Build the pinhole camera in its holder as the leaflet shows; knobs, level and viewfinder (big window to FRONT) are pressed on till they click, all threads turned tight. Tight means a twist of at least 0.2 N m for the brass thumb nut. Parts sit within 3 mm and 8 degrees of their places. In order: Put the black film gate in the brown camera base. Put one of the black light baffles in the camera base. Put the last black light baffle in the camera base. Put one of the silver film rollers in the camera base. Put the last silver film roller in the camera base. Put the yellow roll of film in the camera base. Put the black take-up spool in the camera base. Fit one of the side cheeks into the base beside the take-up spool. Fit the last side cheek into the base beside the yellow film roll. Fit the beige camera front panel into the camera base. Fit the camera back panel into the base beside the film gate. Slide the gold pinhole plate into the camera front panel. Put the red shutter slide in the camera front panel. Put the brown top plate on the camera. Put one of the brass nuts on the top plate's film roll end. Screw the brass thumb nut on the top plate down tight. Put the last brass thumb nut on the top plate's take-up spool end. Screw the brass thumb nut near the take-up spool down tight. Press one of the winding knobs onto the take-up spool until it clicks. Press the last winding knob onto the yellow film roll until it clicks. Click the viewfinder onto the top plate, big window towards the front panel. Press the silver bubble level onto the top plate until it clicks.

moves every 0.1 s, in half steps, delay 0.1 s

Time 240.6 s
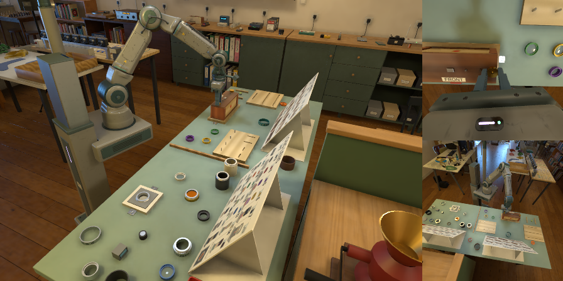C533 R515648562500600500459499409023e437549572

R499502498500620500500
R499502496500622500500
R499502496498622501500
R499502496498622501500e500530549
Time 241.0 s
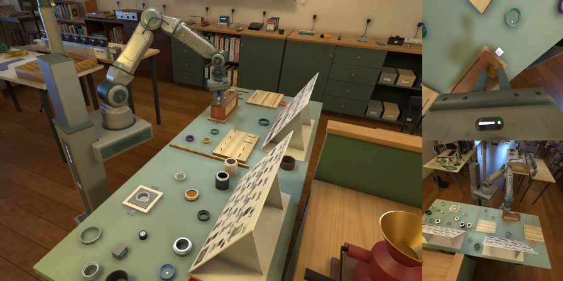C533 R515648562499600500404499472023e437553580

R499502496498622501500
R499502498497614499500
R499502498497574499500
hold
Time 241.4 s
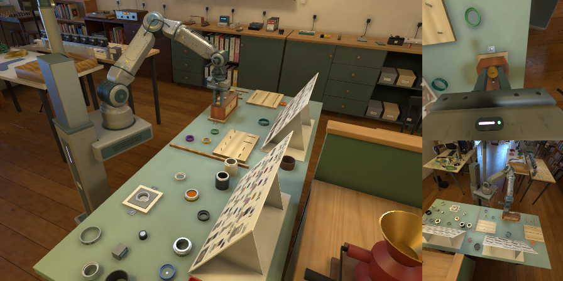C533 R515648562499600499415500553023e437559589

R499502498500508500500
hold
R501502497500502500500
hold
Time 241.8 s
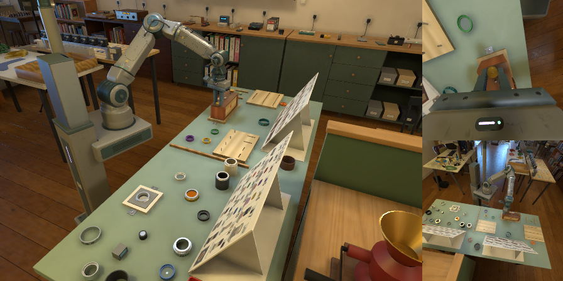C533 R514648562500600499423500563023e437560590

R501502497500504500500
R501502497500520500500
R501502497500534500500
R501502497500528500500
R502502499
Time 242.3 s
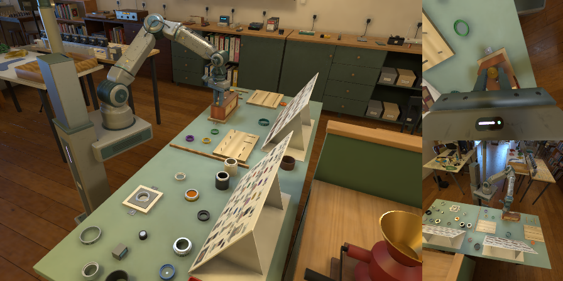C533 R514648562499600500432500574025e437560591

hold
hold
R502502499499502498510
R502502499499502498506
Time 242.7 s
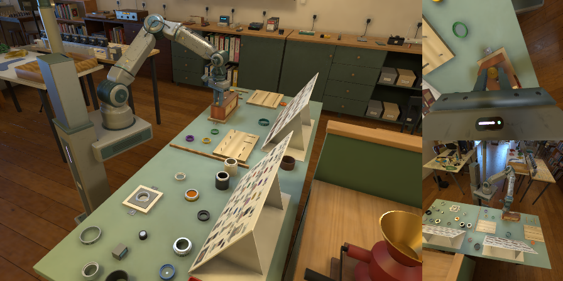C533 R514648562499600500434500575025e437561591

hold
hold
hold
hold
R501478497500498500500
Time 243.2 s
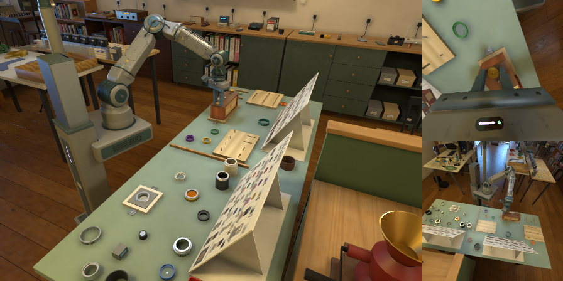C533 R515648561500600499435500576030e437561591

R506460492500496500500
R521460474500488500500e515496482
R539478453500478500500
R555498432501468502500
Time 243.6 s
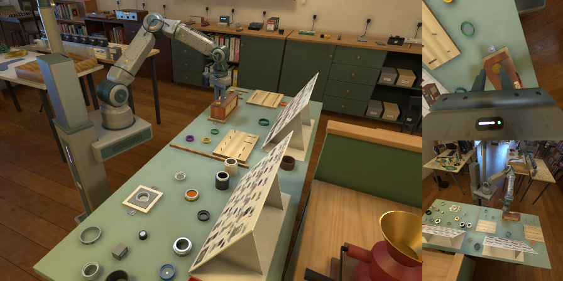C533 R517642558500600499430500572030e437559589

R560512422501462502506
R563520419500462500500
R559524426499464498505
R542528445500474500500
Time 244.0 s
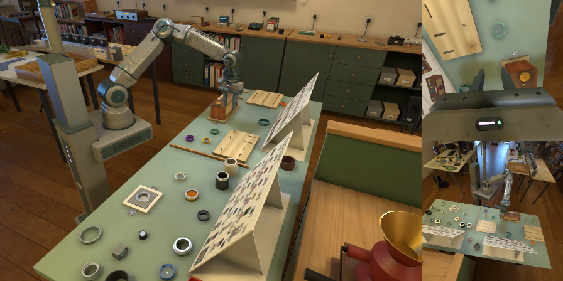C533 R530644542499600499414499551042e450564579

R525528468500484500500
R511518488
R503506497
hold
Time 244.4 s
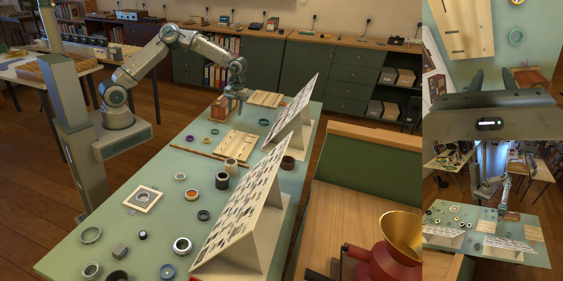C533 R534649536499600499409499542042e458568573

hold
B501500500
B509500502
B523500506
B539500511
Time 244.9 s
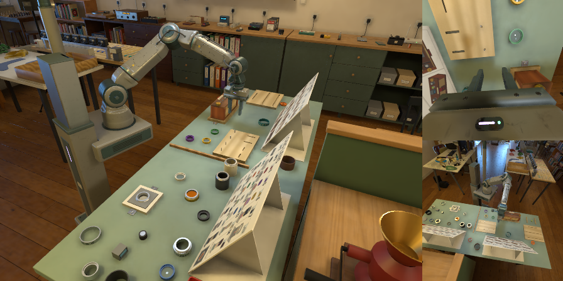C533 R535649537499600500409499542042e459568574

B551501515
B557501516
B556501515
B549501512
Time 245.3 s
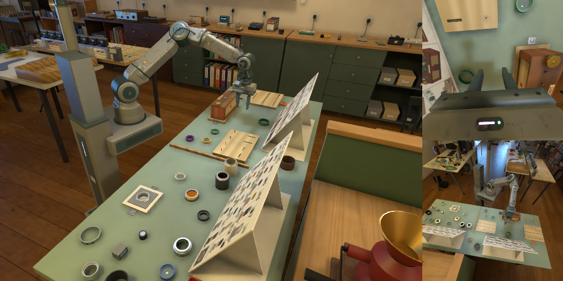C533 R547649556499600499408499539042e470568591

B536501509
B520500504
B506500496
B499500486
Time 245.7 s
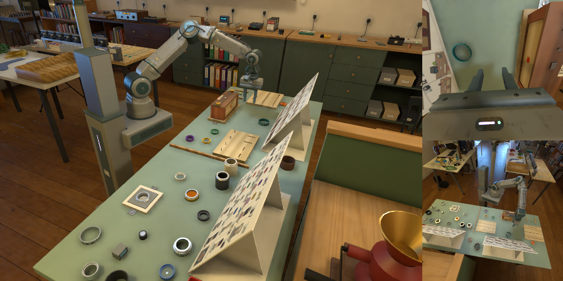C533 R557649574499600499407499537042e478568605

B498500474
B499500462
R501502497 B500500451
B500500442
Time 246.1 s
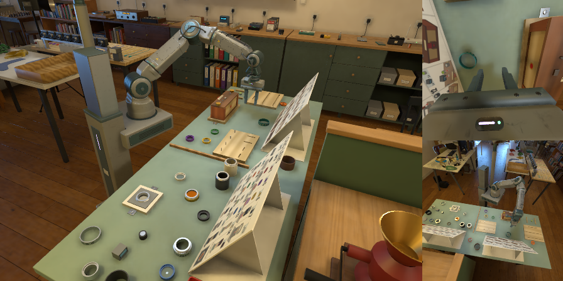C533 R557649564499600499409499542042e481568600

B500500434
B499500428
R499500498 B499500422
B499500418
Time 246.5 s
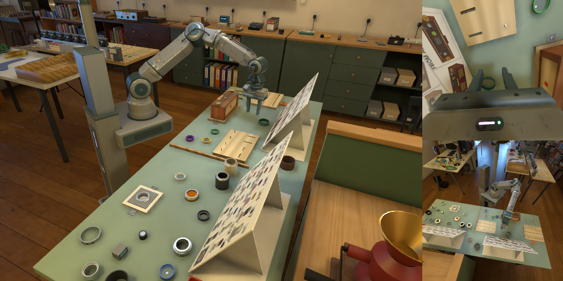C533 R556649535499600499418499558042e488568585

B500500416
B499500416
B499500418
B499500422
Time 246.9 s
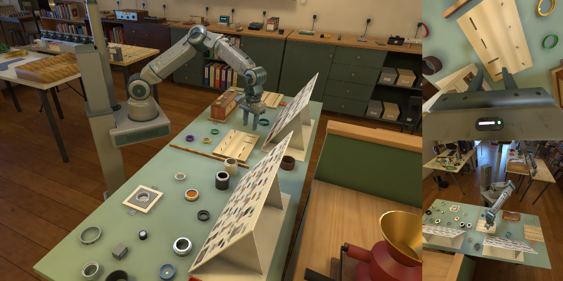C533 R547649500499600500434499575042e492568564

B500500428
B499500435
R501498502 B499500444
B499500454
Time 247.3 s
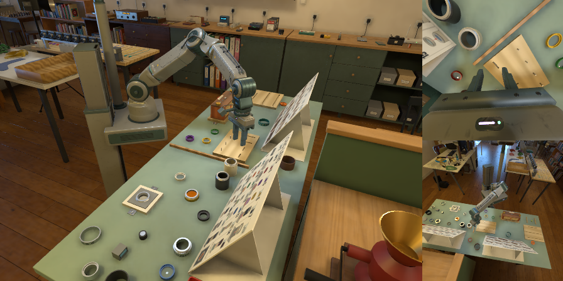C533 R532649471499600500451499587042e492568545

B500500466
R501500502 B500500478
R501500502 B500500489
R501500504 B501500492
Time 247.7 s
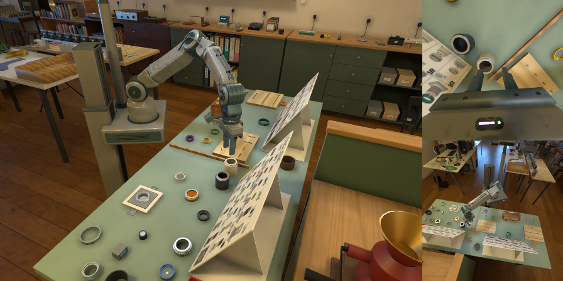C533 R522649457499600500461499592042e490568536

B505500483
R500500500 B510500467
R499500496 B514500451
B518499440
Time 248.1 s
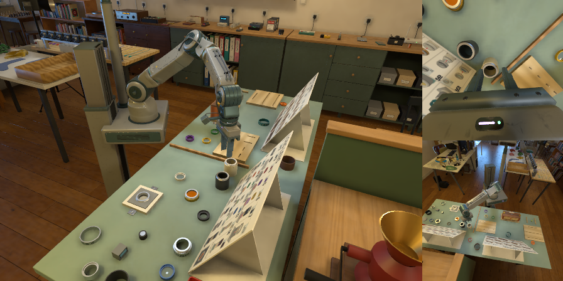C533 R519649452499600500465500594042e491568532

R497500497 B520499431
B522499425
B522499423
B522499423
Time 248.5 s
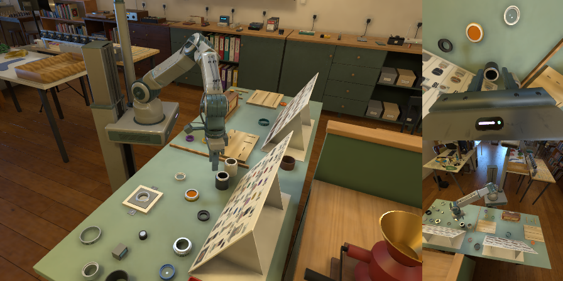C533 R505649432499600500484499599042e493568516

B521499427
B519499435
B516499446
R501500502 B512500459
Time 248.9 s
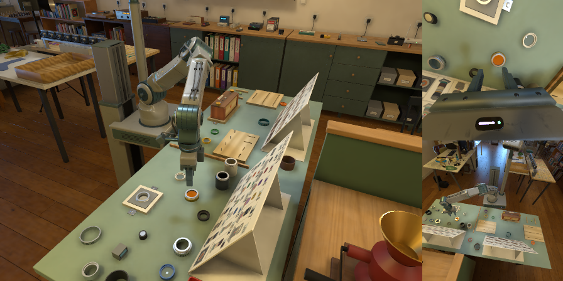C533 R486649413499600501504499600042e491568498

R503500501 B508500474
B504500489
R503498501
hold
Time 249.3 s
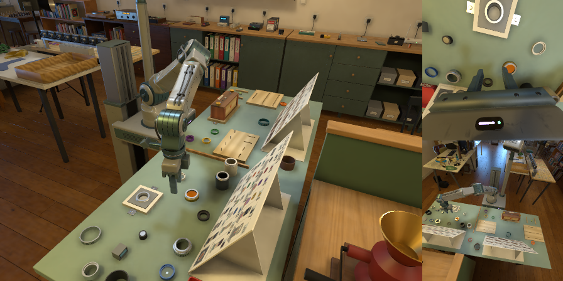C533 R477649406499600501513499599042e489568490

hold
hold
hold
hold
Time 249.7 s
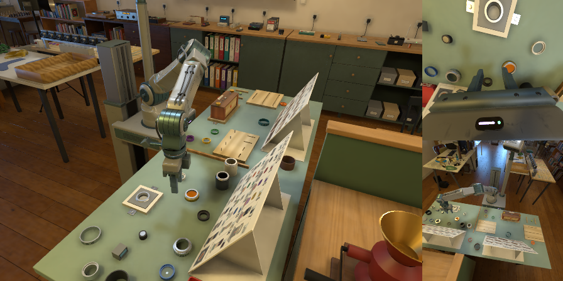C533 R478649407499600501513499599042e490568491

R490494489500492500500
R477492472500482500500
R461508448500468500500
R448530429500458500500
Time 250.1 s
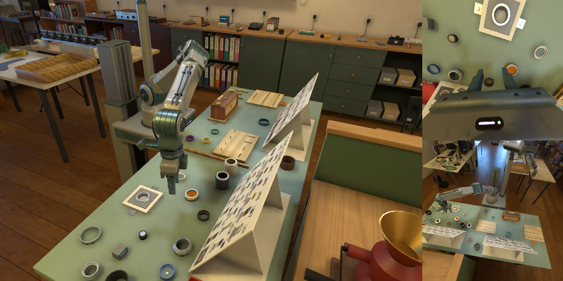C533 R475648403499600501504500600042e488568489

R438542418499452498500
R433542417499450498500
R436542419499450498500
R442546425499452498500
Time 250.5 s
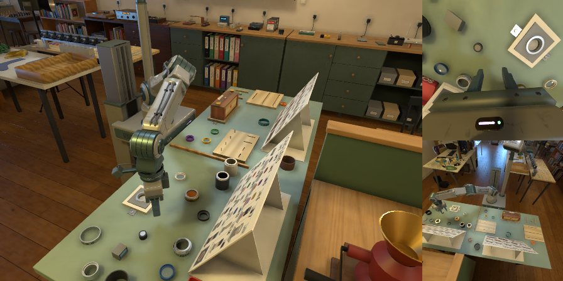C533 R462656387499600501470499596042e477578473

R460546446499466498500
R477540472498482501500
R495522491498494501500
R499508498
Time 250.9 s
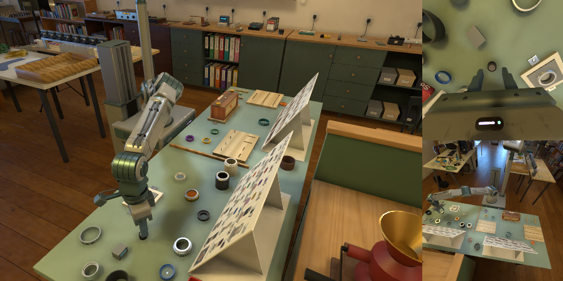C533 R455665377500600501451499587042e467589462

hold
hold
hold
R500512500
R499526498
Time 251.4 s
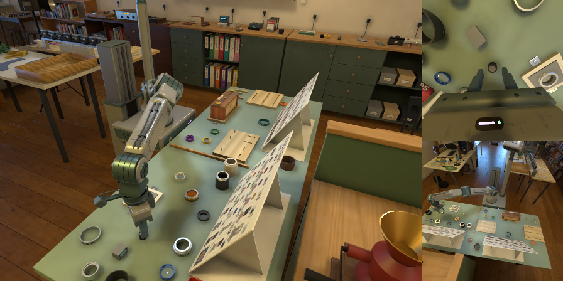C533 R455665377500600500451499587042e467590462

R499532498
R500528500
R500516500
R500506500
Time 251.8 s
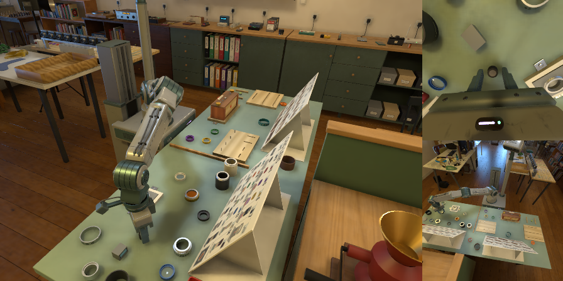C533 R455671377500600501451499587042e467592461

hold
R498498501500500500460
R500498500500500500460
R500500500500500500460
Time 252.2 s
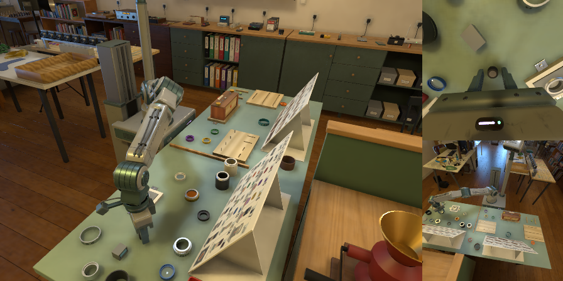C533 R455671377500600501451499587025e467593461

hold
hold
hold
R502474506
R505448515500498500500e510468518
